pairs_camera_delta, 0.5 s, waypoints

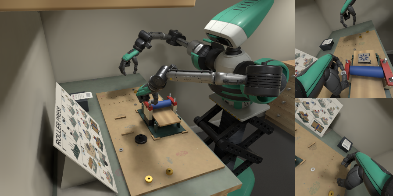R -104 -150 1188, 0 88 47, -94 17 -31, 44, tips 15 17 125, 23 76 125, 6 76 125, -10 40 66, -21 39 60. L 13 25 952, 14 77 62, 78 31 -55, 5, tips 17 -32 107, 18 -60 108, 6 -45 63, -10 -43 56, -22 -42 51. Base. Camera 1415, 1 -88 -47

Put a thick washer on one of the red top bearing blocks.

R: position x=+1 y=-1 z=-1 grip=+1 thumb thumb_x=+0 thumb_y=+0 thumb_z=+0 index index_x=+0 index_y=+0 index_z=+0 ring ring_x=+0 ring_y=+0 ring_z=+0 little little_x=+0 little_y=+0 little_z=+0 | L: position x=+0 y=+8 z=+4 rotation rx=+0.0 ry=+0.6 rz=+0.0 grip=-5 thumb thumb_x=+0 thumb_y=-5 thumb_z=-3 index index_x=+1 index_y=+7 index_z=-4 middle middle_x=+0 middle_y=+0 middle_z=+0 ring ring_x=+0 ring_y=+0 ring_z=+0 little little_x=+1 little_y=+1 little_z=+0 | base forward=+0 left=+0 turn_left=+0.0
